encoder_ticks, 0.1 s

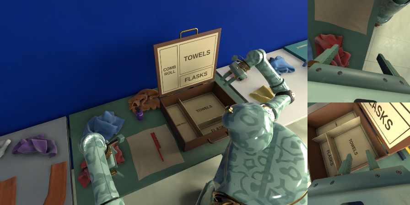R joints 144 119 -86 122 -100 115 -67, 356 -455 189, 50 43 -75, 66 -75 1, 39. L joints 129 44 -98 76 163 -130 -42, 579 275 177, -16 -16 -97, -82 57 4, 110. Torso joints 158. Base. Camera 252 423 924, 39 -53 -75, -84 -55 -5
3684,3400,1069,3431,905,3355,1291,39,3521,2548,936,2915,3907,574,1565,110,158,0,0,2048

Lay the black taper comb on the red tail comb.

3620,3411,1124,3347,895,3425,1148,39,3525,2549,935,2918,3910,572,1568,110,157,0,0,2048
